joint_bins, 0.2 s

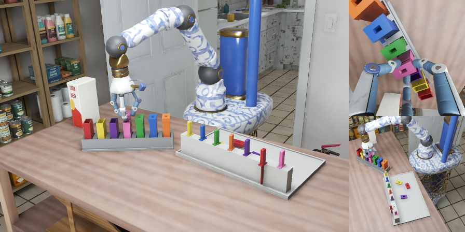R joints -1 31 -12 77 8 76 13, 568 -54 1101, -4 3 -100, 91 -42 -5, 30, tips 0 -23 146, 19 11 146, -21 11 146. Torso joints 580. Base. Camera 1478 846 1611, -74 -55 -38, -59 81 -4

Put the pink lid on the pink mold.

128 129 128 131 128 124 128 27 128 128 128 128 128 128 128 128 128 128 128 128 128
